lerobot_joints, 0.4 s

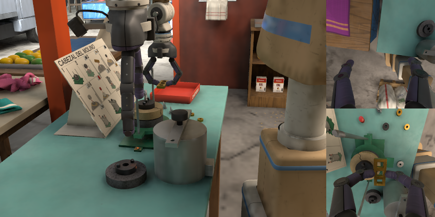R joints 97 36 -115 105 -68 0 -11, 374 -269 171, 0 0 -100, -98 18 0, 21, tips 0 -20 130, 0 17 130. L joints 121 44 -115 101 -84 21 -126, 392 339 329, 0 0 -100, 0 -100 0, 126, tips 0 75 146, 0 -74 147. Torso joints 601. Base. Camera 323 855 522, 4 -93 -36, -100 -4 -3
{"right_j1.pos": 96.9, "right_j2.pos": 35.5, "right_j3.pos": -114.9, "right_j4.pos": 104.6, "right_j5.pos": -68.3, "right_j6.pos": -0.5, "right_j7.pos": -11.4, "right_grip.pos": 16, "right_thumb_x.pos": 0.0, "right_thumb_y.pos": -20.4, "right_thumb_z.pos": 129.7, "right_index_x.pos": 0.0, "right_index_y.pos": 16.9, "right_index_z.pos": 129.9, "left_j1.pos": 121.4, "left_j2.pos": 43.7, "left_j3.pos": -114.5, "left_j4.pos": 101.2, "left_j5.pos": -83.5, "left_j6.pos": 21.1, "left_j7.pos": -126.0, "left_grip.pos": 100, "left_thumb_x.pos": 0.0, "left_thumb_y.pos": 74.6, "left_thumb_z.pos": 146.0, "left_index_x.pos": 0.0, "left_index_y.pos": -74.0, "left_index_z.pos": 146.6, "t1.pos": 600.5, "forward.pos": 0.0, "left.pos": 0.0, "turn_left.pos": 0.0}

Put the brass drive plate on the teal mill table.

{"right_j1.pos": 85.8, "right_j2.pos": 42.6, "right_j3.pos": -120.3, "right_j4.pos": 116.2, "right_j5.pos": -60.8, "right_j6.pos": -17.2, "right_j7.pos": -9.3, "right_grip.pos": 5, "right_thumb_x.pos": 0.0, "right_thumb_y.pos": -13.3, "right_thumb_z.pos": 126.7, "right_index_x.pos": 0.0, "right_index_y.pos": 5.8, "right_index_z.pos": 124.7, "left_j1.pos": 122.1, "left_j2.pos": 43.5, "left_j3.pos": -114.4, "left_j4.pos": 100.8, "left_j5.pos": -84.2, "left_j6.pos": 21.8, "left_j7.pos": -126.4, "left_grip.pos": 100, "left_thumb_x.pos": 0.0, "left_thumb_y.pos": 74.6, "left_thumb_z.pos": 146.0, "left_index_x.pos": 0.0, "left_index_y.pos": -74.0, "left_index_z.pos": 146.6, "t1.pos": 594.6, "forward.pos": 0.0, "left.pos": 0.0, "turn_left.pos": 0.0}
